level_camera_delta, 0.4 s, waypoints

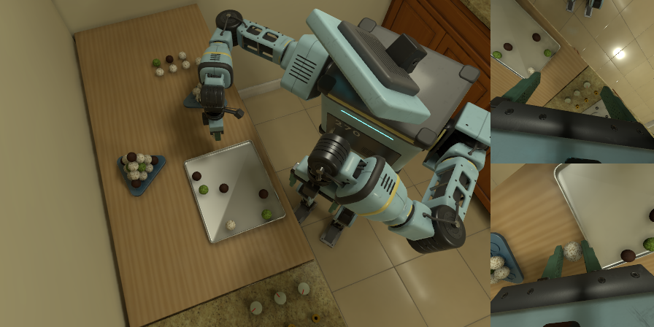R -108 1060 698, -1 100 0, 11 0 -99, 33. L 171 825 351, 0 100 0, 79 0 -61, 110. Base. Camera 1151, 0 88 47, 100 1 0

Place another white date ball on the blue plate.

R485506665501509499499 L500500500 B500500500
